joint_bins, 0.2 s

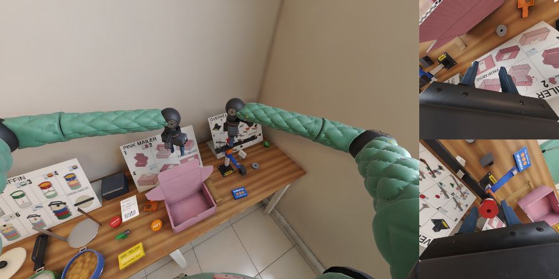R joints 66 43 -76 106 -108 92 156, 742 -162 277, 0 1 -100, -100 9 0, 51. L joints 81 43 -97 115 77 -81 52, 676 121 281, 1 0 -100, 37 93 0, 46. Torso joints 860. Base. Camera 149 -6 864, 72 -5 -69, -7 -100 0

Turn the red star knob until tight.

132 129 122 129 129 124 47 118 128 128 128 128 128 128 128 106 128 128 128 128
